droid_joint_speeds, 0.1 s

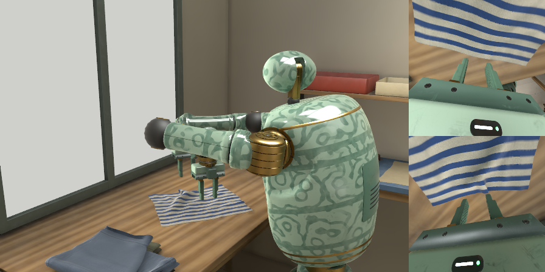R joints 94 20 -80 66 114 -112 -64, 635 -139 90, 0 0 -100, 57 82 0, 40. L joints 112 15 -107 109 117 -87 82, 431 17 89, -1 0 -100, -59 -81 1, 40. Torso joints 196. Base. Camera -349 1257 685, 52 -82 -25, -84 -54 -1

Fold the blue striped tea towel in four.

[-0.26, -0.14, 0.01, -0.24, -0.36, 0.31, -0.24, 0.63, -0.29, -0.05, -0.15, -0.07, -0.40, 0.17, 0.02, 0.64, 0.000, 0.000, 0.000, 0.00]
